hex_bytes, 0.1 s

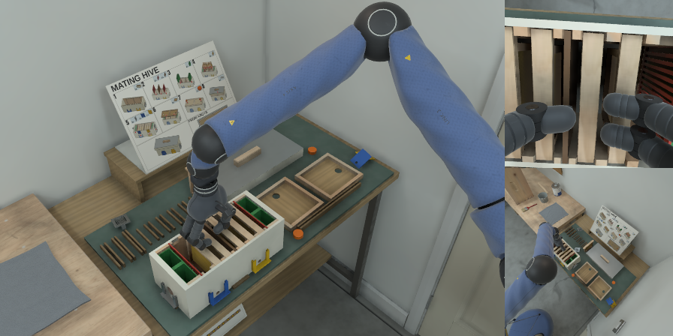R -119 1034 883, 1 100 -1, -73 0 -68, 23, tips 0 -23 158, 15 22 160, -15 22 160. Base. Camera 1189, -1 66 75, 100 1 0

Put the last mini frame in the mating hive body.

7AC7C27A3800800800D99800800800800800800800800800800800800
